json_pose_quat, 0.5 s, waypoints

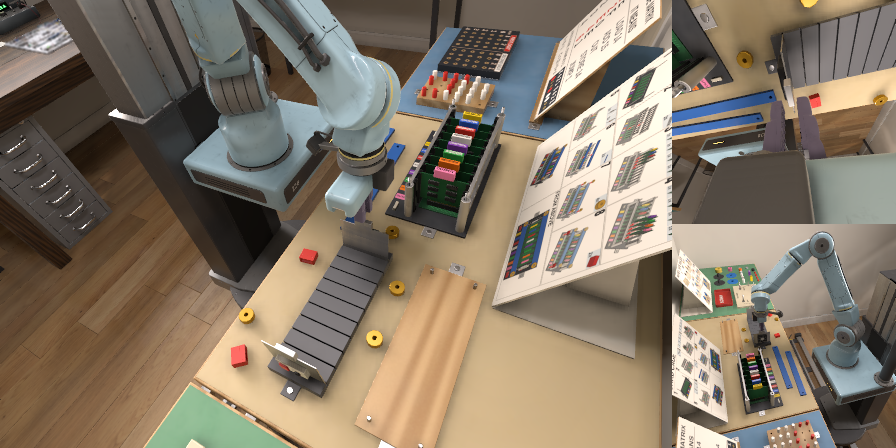R 439 -186 125, 1 -5 -100, -1 -100 5, 14. Base. Camera 629 -546 567, -37 53 -76, 88 46 -11
{"arm": {"position": [0.439, -0.186, 0.125], "rotation": [0.023, 1.000, -0.005, 0.003], "gripper": 0.014}, "base": [0.000, 0.000, 0.000]}

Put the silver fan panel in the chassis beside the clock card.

{"arm": {"position": [0.438, -0.190, 0.099], "rotation": [0.022, 1.000, -0.005, -0.003]}}
